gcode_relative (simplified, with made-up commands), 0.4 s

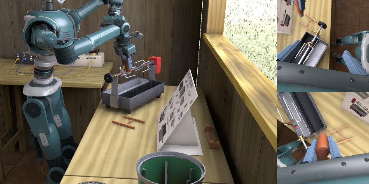R 452 -203 289, 11 37 -92, 69 -69 -20, 27. L 361 -23 382, -4 -47 -88, -98 18 -5, 110. Base. Camera 577 -1903 705, -4 95 -31, 100 5 2

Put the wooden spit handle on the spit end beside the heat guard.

T1 G91 G1 X-43.9 Y-9.0 Z14.2 A15.0 B-2.4 C-4.8 S0.4
